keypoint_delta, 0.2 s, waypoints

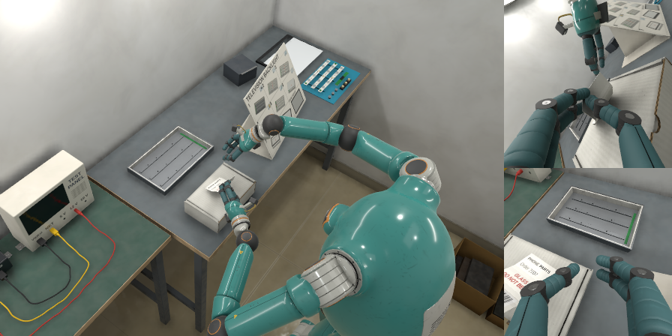R 18 1252 1126, -63 77 9, 14 0 99, 23, tips 0 -21 145, 12 20 146, -12 20 146. L 25 1246 967, -30 2 95, 55 82 15, 0, tips 0 5 144, 12 -5 146, -12 -5 146. Base. Camera 1386, 7 76 65, 100 -9 0

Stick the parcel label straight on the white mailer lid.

R500501500499499496500499505t500500500i500500500m500500500 L500501500t500498499i500503499m500503498 B500500500
